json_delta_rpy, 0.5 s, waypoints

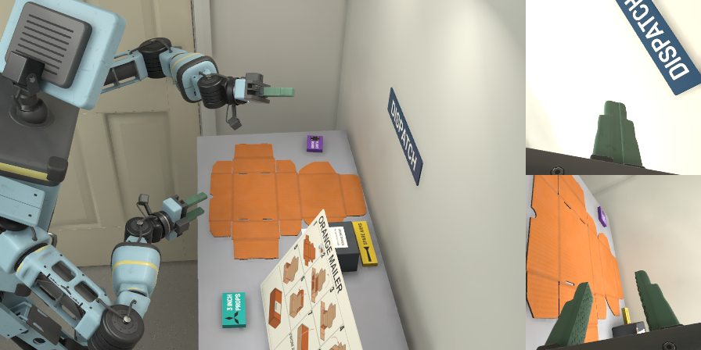R 465 4 978, 74 66 -16, 21 0 98, 44. L 698 34 1307, 88 -42 22, 46 65 -60, 0. Base. Camera 527 -1294 2200, 6 75 -65, 100 -8 0

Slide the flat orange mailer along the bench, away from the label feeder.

{"right": {"position": {"x": 0.0, "y": 4.0, "z": -13.1}, "rotation": {"roll": 0.1, "pitch": -0.7, "yaw": 0.3}}, "left": {"position": {"x": 26.7, "y": 33.6, "z": -46.8}, "rotation": {"roll": -13.4, "pitch": 34.5, "yaw": 18.0}}, "base": {"forward": 0.1, "left": 0.2, "turn_left": 0.0}}
